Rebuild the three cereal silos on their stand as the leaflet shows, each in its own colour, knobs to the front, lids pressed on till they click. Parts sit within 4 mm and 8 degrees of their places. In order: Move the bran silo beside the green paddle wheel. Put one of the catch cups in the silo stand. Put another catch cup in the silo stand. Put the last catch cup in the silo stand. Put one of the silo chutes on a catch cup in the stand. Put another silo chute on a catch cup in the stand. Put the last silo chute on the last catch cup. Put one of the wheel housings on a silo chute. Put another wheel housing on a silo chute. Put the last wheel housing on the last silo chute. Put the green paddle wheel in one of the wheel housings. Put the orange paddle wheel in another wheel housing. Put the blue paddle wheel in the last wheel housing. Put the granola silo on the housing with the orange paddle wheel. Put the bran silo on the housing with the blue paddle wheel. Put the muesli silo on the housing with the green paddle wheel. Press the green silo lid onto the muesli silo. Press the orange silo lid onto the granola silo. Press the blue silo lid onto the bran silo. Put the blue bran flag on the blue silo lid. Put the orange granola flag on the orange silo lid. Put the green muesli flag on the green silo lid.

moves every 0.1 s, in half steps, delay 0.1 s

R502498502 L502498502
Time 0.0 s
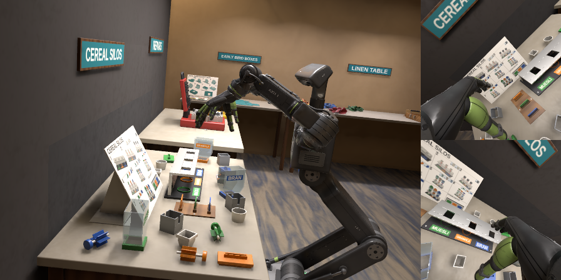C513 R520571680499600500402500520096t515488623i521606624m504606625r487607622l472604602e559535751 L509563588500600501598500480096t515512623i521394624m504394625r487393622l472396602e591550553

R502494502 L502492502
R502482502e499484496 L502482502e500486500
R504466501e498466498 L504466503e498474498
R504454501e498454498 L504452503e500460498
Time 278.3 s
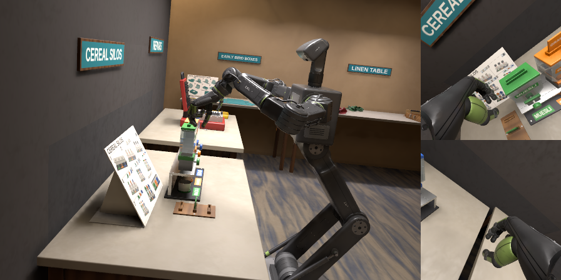C513 R510577796500600500400500507023t515528624i524565625m506566625r490540566l478539560e602542827 L494571621497600499600503498016t515469625i524437626m506438625r490460566l478461560e571547572

L511614454
L509616456
L509618456500500500500
L511618458
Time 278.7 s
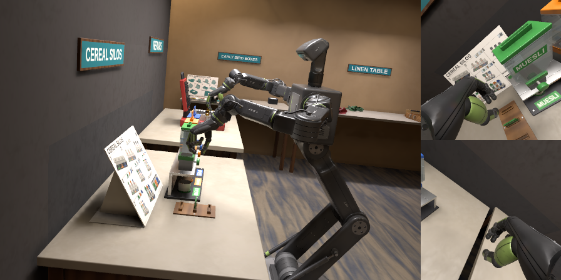C513 R509577796500600500400500507023t515528624i524565625m506566625r490540566l478539560e602542827 L495593612498600500600502497016t515469625i524437626m506438625r490460566l478461560e583553566

L511614460500500500500
L509608462500500498500
L507588468
L506562480
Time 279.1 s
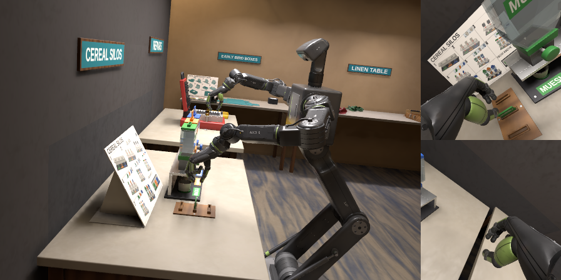C513 R510577795500600500400500507023t515528624i524565625m506566625r490540566l478539560e602542827 L497618603500600500600500497016t515469625i524437626m506438625r490460566l478461560e588558565

L504532490
L502510498
L502500500
hold
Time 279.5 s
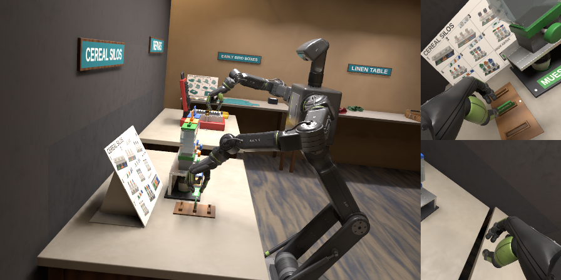C513 R510577795500600500400500507023t515528624i524565625m506566625r490540566l478539560e602542827 L497627600500600500600500498016t515469625i524437626m506438625r490460566l478461560e588560565

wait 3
L500498502
hold
hold
L502496500
hold
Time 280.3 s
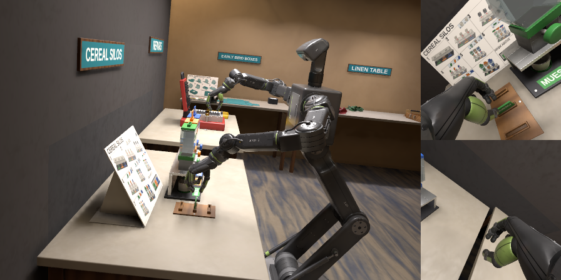C513 R509577796500600500400500507023t515528624i524565625m506566625r490540566l478539560e602542827 L497627600500600500600500498016t515469625i524437626m506438625r490460566l478461560e588560565

L502500500t500498499i500501499
L504514504t500493498i499503499m500502499r500500499l500500499
L506530506t500499500i499500500m500499500r500499500l501500500e490504504
L504540506502500500500t500496499i500501500m500501500r500500499l500500499
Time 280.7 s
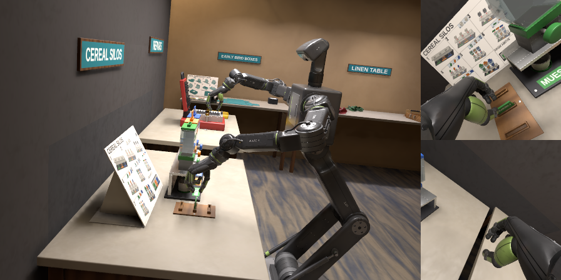C513 R510577796500600500400500507023t515528624i524565625m506566625r490540566l478539560e602542827 L497628600499600500600501498015t515468624i524438625m506438625r490460566l478461560e588561566

L502542504t501493498i500503499m500503499r500500497l500499498
L504536502t501488496i499506498m500506498l501500497
L504524500t501492497i499504499r500500497l501499497
L502510500t499509503i501497502m500498502r500500502l500500502
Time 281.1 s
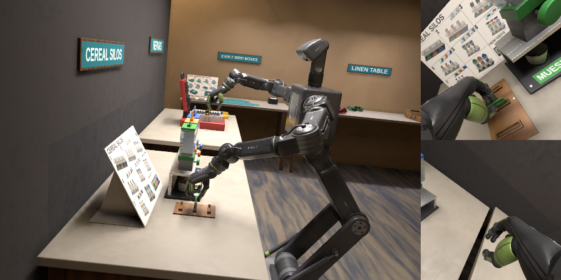C513 R509577796500600500400500507023t515528624i524565625m506566625r490540566l478539560e602542827 L498638602500600501600500498002t516459622i523442624m506441624r490460564l479461557e586563567

L502504500t499512503m500497502r500500502l500500502
Lt499511503i501497501m500497502
Lt500503501i500499500m500499500r500500501l500500501
Lt500499500
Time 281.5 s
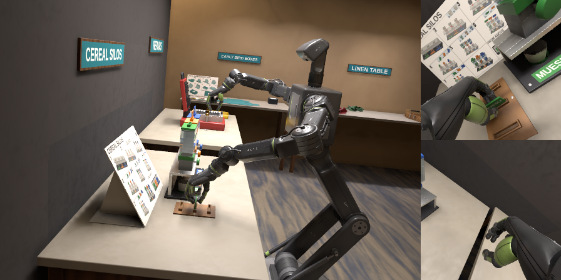C513 R509577796500600500400500507023t515528624i524565625m506566625r490540566l478539560e602542827 L498639602500600501600500498014t515468624i524439626m506439626r490460565l479461558e586564567

Li500501500
hold
hold
hold
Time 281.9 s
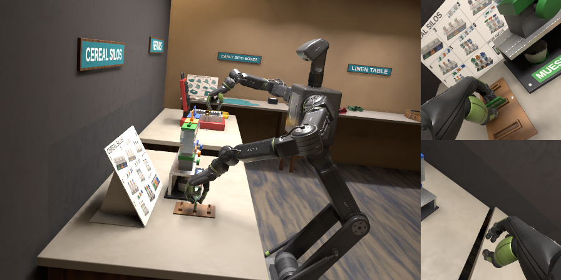C513 R510577796500600500400500507023t515528624i524565625m506566625r490540566l478539560e602542827 L498639602500600501600500498014t515468625i524439626m506439625r490460566l479461559e586564567

hold
Lt500495500i500506500m500505500
hold
Lt500495500i500507500m500505500
